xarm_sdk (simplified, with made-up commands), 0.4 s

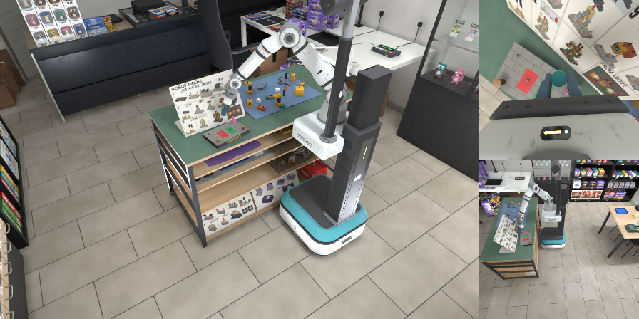R 454 484 114, 25 27 -93, 73 -68 0, 28. Base. Camera -994 1189 1120, 66 -36 -65, -51 -86 -4
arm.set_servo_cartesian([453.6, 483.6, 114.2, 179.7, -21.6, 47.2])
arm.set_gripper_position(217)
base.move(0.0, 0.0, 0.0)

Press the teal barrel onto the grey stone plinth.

arm.set_servo_cartesian([417.6, 588.4, 95.2, 180.1, -21.9, 52.2])
arm.set_gripper_position(2)
base.move(0.2, 0.0, 0.0)
